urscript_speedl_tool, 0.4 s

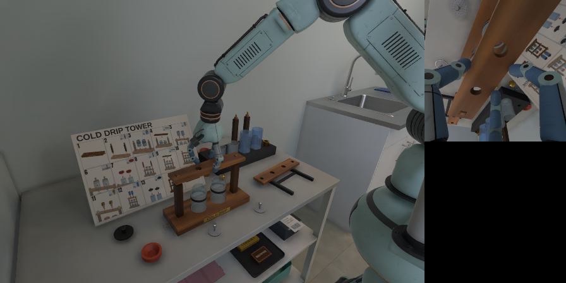R -8 378 661, -5 99 9, -56 -10 82, 59, tips 0 -48 147, 26 17 146, -29 18 145. Base. Camera 568, 1 42 91, 100 -3 0

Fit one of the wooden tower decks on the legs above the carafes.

speedl(in_tool([0.001, -0.002, 0.023, 0.00, 0.00, 0.00]), a=5)
rq_move(176)
set_thumb([0.000, 0.000, 0.000])
set_index([0.000, 0.000, 0.000])
set_middle([0.000, 0.000, 0.000])
set_base([0.000, 0.000, 0.000])
